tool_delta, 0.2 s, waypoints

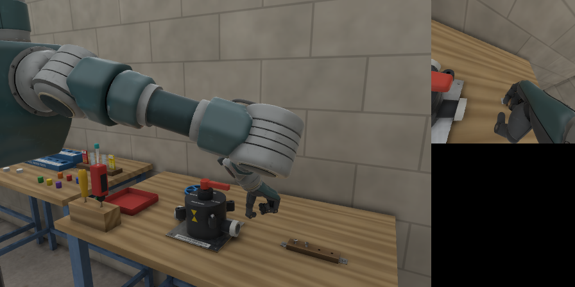R 125 433 813, -7 100 4, 83 4 56, 10, tips 17 29 107, 18 65 108, 6 43 74, -10 40 66, -21 39 60. Base. Camera 538, 0 24 97, 100 1 0

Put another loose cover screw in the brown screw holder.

R534463481499498513501t500500500i500500500m500500500l500500500 B501501500
